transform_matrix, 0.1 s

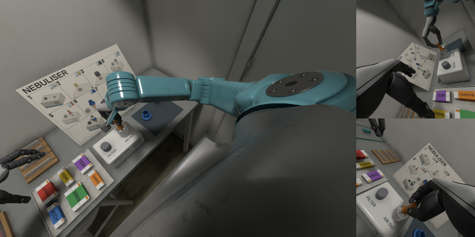R 463 -102 176, 1 0 -100, 97 23 1, 10, tips 16 33 124, 24 58 125, 6 59 125. L 457 161 197, 22 -26 -94, -61 71 -34, 96, tips 15 12 123, 21 -106 124, 4 -106 125. Base. Camera 103 -53 596, 39 -42 -82, -73 -68 0
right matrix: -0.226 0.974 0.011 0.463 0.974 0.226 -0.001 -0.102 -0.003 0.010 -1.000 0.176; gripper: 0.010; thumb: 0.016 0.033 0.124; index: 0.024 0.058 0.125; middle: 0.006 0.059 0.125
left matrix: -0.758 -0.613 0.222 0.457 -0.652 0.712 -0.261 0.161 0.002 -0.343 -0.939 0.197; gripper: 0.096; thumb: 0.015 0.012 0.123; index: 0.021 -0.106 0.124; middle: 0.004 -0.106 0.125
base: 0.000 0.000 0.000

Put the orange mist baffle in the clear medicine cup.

right matrix: -0.226 0.974 0.010 0.463 0.974 0.226 0.000 -0.102 -0.003 0.010 -1.000 0.167; gripper: 0.000; thumb: 0.016 0.036 0.123; index: 0.024 0.056 0.125; middle: 0.006 0.058 0.125
